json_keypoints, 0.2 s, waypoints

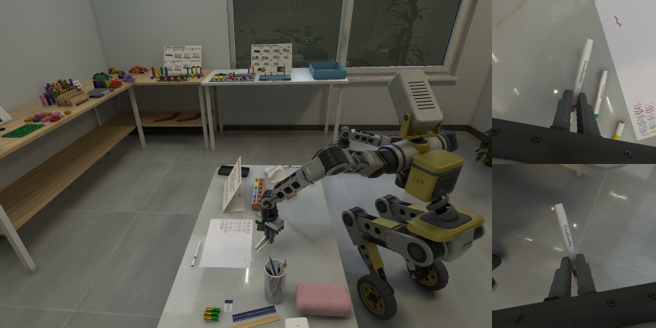R 500 -50 53, 0 0 -100, 100 2 0, 10. L 127 657 56, 0 -1 -100, 91 42 0, 10. Base. Camera -654 1092 919, 80 -35 -49, -42 -91 -4
{"right": {"points": [499.8, -49.7, 173.0, 484.9, -50.2, 53.0, 514.6, -49.6, 53.0]}, "left": {"points": [127.0, 658.1, 175.9, 140.7, 663.5, 55.8, 113.7, 651.1, 55.9]}, "base": [0.0, 0.0, 0.000]}

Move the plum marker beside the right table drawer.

{"right": {"points": [499.3, -49.8, 173.2, 489.5, -50.2, 53.1, 509.5, -49.8, 53.2]}, "left": {"points": [105.0, 693.3, 177.0, 113.3, 698.1, 57.0, 96.4, 687.5, 57.1]}, "base": [-0.2, 0.0, 0.000]}
